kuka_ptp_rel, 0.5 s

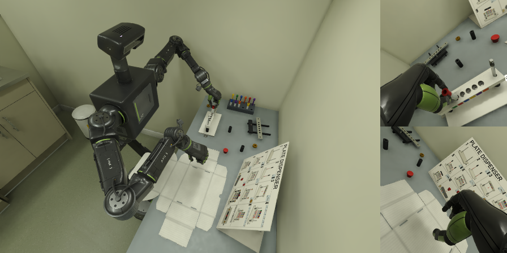R joints 77 48 -79 132 51 -80 64, 414 -104 172, 0 0 -100, 94 33 0, 28, tips 15 17 124, 15 76 125, 6 43 74, -10 40 66, -21 39 59. L joints 14 100 -32 131 53 -41 57, 384 355 137, 3 -4 -100, -100 2 -3, 2, tips 15 -33 124, 16 -57 125, 7 -45 62, -10 -42 56, -22 -42 51. Torso joints 426. Base. Camera 525 -574 897, -22 66 -72, 95 32 1

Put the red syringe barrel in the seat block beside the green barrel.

R: GRIP(27.4)
L: PTP_REL {A1 -0.36, A2 -0.87, A3 -0.73, A4 -0.22, A5 -1.77, A6 0.10, A7 0.70}
L: GRIP(0.4)
